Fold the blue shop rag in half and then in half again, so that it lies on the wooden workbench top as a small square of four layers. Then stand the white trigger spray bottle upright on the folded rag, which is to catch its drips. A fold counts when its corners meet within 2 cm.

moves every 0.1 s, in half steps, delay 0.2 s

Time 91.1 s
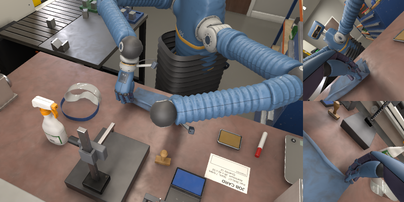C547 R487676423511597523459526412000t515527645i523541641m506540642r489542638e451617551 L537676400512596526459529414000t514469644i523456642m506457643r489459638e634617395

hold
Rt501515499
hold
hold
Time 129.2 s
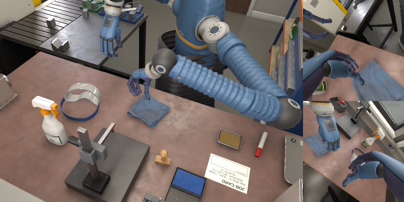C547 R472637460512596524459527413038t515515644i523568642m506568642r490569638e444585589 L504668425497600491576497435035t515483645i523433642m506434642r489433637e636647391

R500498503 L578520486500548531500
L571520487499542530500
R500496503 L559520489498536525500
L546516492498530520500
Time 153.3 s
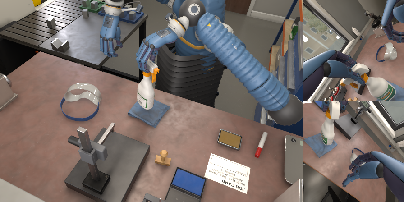C547 R472636460512596524459527413038t515515644i523568642m506568642r490569638e444586589 L506625416474595483581530550025t516485645i524445642m506445642r489445638e634644390

L503526503
L503516503
L503504503
hold
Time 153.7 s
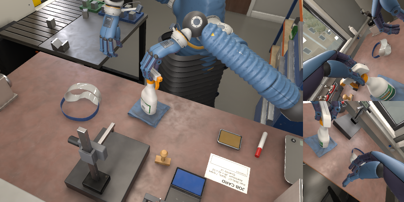C547 R472637460512596524459527413038t515515644i523568642m506568642r490569638e444586589 L508635417474595484582530548025t516485645i524445642m506445642r489445638e644644394

hold
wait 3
L500496503t501480500i497511495m500507497r500503499
Lt500499500i500501500m500501500r500501500
Lt500501500i500499500m500499500r500499500
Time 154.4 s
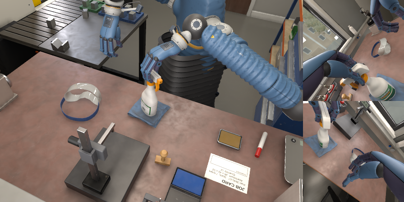C547 R472637460512596524459527413038t515515644i523568642m506568642r490569638e444586589 L509636417474595484582530549025t516485645i524445642m506445642r489445638e646644395

hold
Lt500499500i500499499m500499499r500498500
Lt500500501m500499499
Lt500504500i500495500m500495500r500495500
Lt499510499i500487500m500487500r500489499
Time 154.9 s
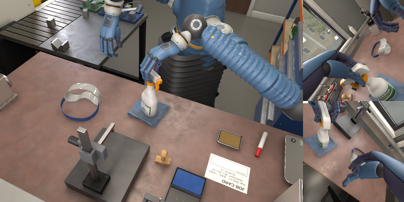C547 R472637460512596524459527413038t515515644i523568642m506568642r490569638e444586589 L508637417474595484582530548030t516488645i524442642m506443642r489443638e646644395

Lt499513497i499481500m500483500r500489499
Lt500513497i499483500m500483500r500486499
Lt500508498m500489500r500486500
Lt500503499
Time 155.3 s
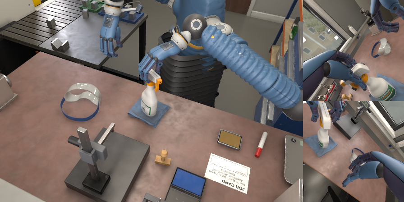C547 R472637460512596524459527413038t515515644i523568642m506568642r490569638e444586589 L508636417474595484582530549056t515499644i524426642m506428642r489432637e646644395

L501488504t500499500
L501472504t500498500
L501450504t500497500
L501426504t500497500
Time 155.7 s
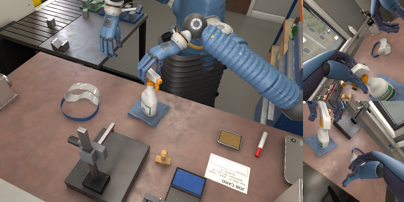C547 R472637460512596524459527413038t515515644i523568642m506568642r490569638e444586589 L508635417474595484582530549068t515503642i523420642m506420642r489420638e645644395

L512414511
L528416521t500498500
L549430532t500498500
L564446540
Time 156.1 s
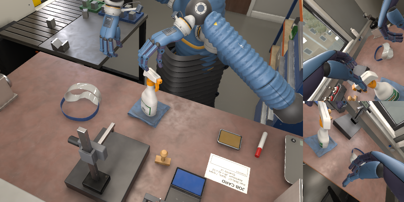C547 R472637460512596524459527413038t515515644i523568642m506568642r490569638e444586589 L510621418474595484582530549064t515499643i523420642m506420642r489419638e636644391

L565460542
L555468537
L536478527
L516488513
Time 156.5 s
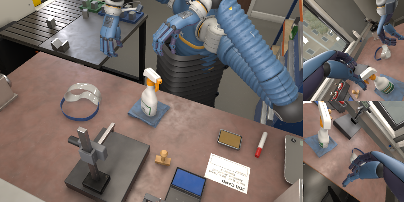C547 R472636460512596524459527413038t515515644i523568642m506568642r490569638e444586589 L522611425474595484582531549061t516496643i523420642m506420642r489419638e636642391

hold
hold
hold
hold
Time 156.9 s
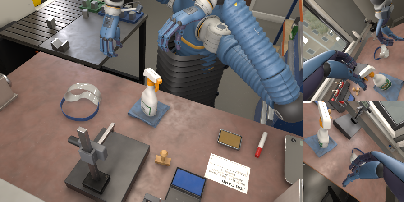C547 R472637460512596524459527413038t515515644i523568642m506568642r490569638e444586589 L526609427474595484582530549061t516496643i523420642m506420642r489419638e636642391

hold
hold
hold
hold
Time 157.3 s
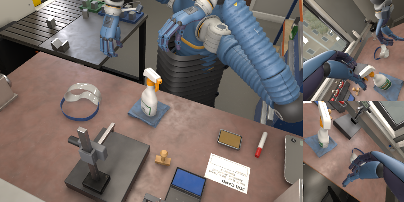C547 R472637460512596524459527413038t515515644i523568642m506568642r490569638e444586589 L526609427474595484582530549061t516496643i523420642m506420642r489419638e636642391

hold
hold
hold
hold
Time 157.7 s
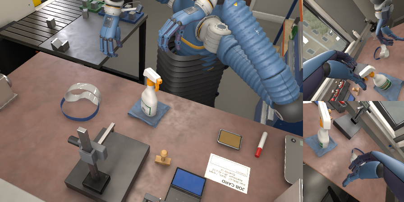C547 R472637460512596524459527413038t515515644i523568642m506568642r490569638e444586589 L526609427474595484582530549061t516496643i523420642m506420642r489419638e636642391

done
